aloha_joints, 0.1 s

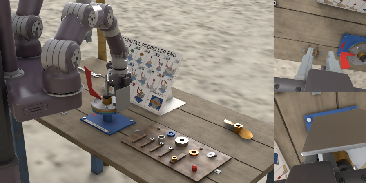R joints -40 55 34 55 0 35 114, 426 120 105, 0 1 -100, -96 -27 0, 14. L joints 33 27 12 99 0 41 -18, 401 414 307, 0 0 -100, 26 -96 0, 30. Torso joints 857. Base. Camera -368 -1420 945, 45 79 -42, 87 -50 0
[0.582, 0.480, 0.212, 1.732, 0.000, 0.714, -0.316, 0.32, -0.699, 0.962, 0.600, 0.959, 0.005, 0.614, 1.991, 0.15, 0.857, 0.000, 0.000, 0.000]

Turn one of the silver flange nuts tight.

[0.581, 0.479, 0.212, 1.733, 0.000, 0.714, -0.316, 0.32, -0.700, 0.960, 0.601, 0.963, 0.004, 0.612, 2.071, 0.31, 0.857, 0.000, 0.000, 0.000]
